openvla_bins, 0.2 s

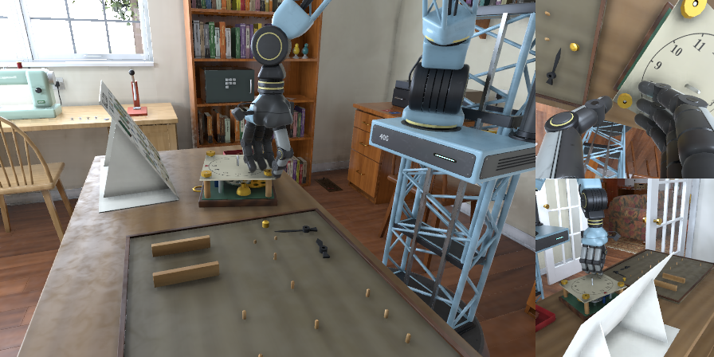R 4 -34 853, -2 93 38, -56 -32 76, 37, tips 0 -31 176, 30 29 178, 0 29 178, -30 29 178. Base. Camera 396, 2 -93 -38

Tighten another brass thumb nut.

127 128 129 129 58 100 61 128 128 128 128 128 128 128 128 128 128 128 128 128 128 128
